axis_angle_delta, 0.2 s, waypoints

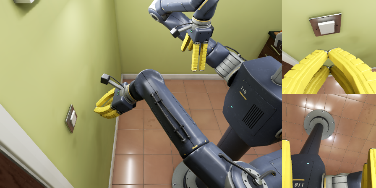R 311 -191 1403, 0 0 -100, -19 -98 0, 110. L 715 -124 1311, 70 -31 -64, -40 -92 1, 0. Camera 700 323 1850, -22 -65 -73, -95 31 0

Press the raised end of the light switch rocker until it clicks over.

right position: 0.0 0.0 0.0; rotation: 0.79 0.61 0.03 0.1
left position: 2.3 -1.1 -1.1; rotation: -0.31 -0.93 -0.22 4.6
